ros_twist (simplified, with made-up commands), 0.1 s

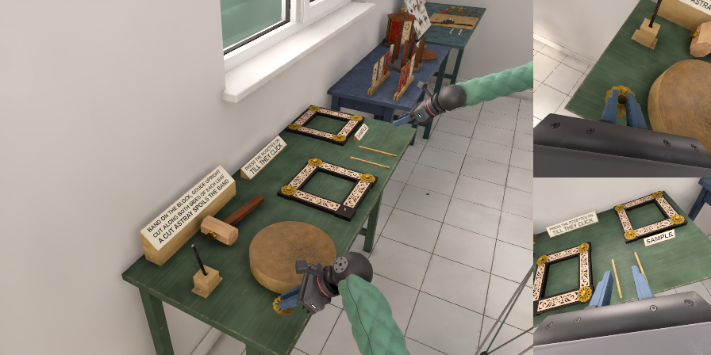R 654 -442 971, 76 -7 -64, -9 -100 0, 34. L 678 406 848, 69 19 -70, 26 -97 0, 15. Base. Camera 375 1006 1688, 42 -71 -57, -86 -50 -1

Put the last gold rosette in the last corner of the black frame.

right_twist: {linear: {x: 0.000, y: 0.000, z: 0.000}, angular: {x: 0.00, y: 0.00, z: 0.00}}
right_gripper: {position: 0.034}
left_twist: {linear: {x: 0.003, y: -0.190, z: 0.074}, angular: {x: 0.00, y: 0.01, z: -0.30}}
left_gripper: {position: 0.000}
cmd_vel: {linear: {x: 0.000, y: 0.000}, angular: {z: 0.00}}
